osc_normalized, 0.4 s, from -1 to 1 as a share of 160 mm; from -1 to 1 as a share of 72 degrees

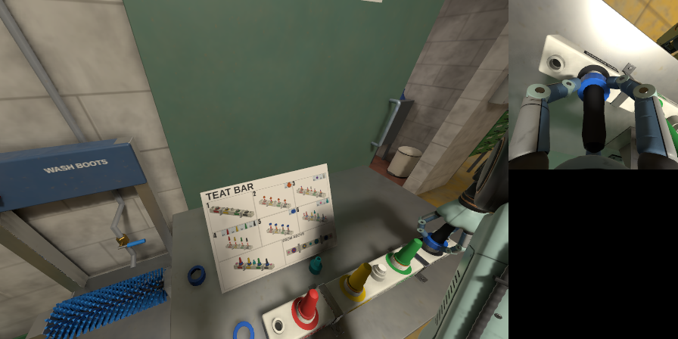R 160 -467 98, 0 0 -100, 1 100 0, 43, tips 0 -29 146, 26 14 147, -26 16 145. Base. Camera 70 179 574, 77 -29 -56, -36 -93 0

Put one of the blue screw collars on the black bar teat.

[-0.001, 0.007, 0.000, -0.007, -0.004, -0.521, 0.60, 0.000, 0.000, 0.000, -0.007, 0.009, -0.004, -0.007, -0.001, 0.000, 0.000, 0.000, 0.000]
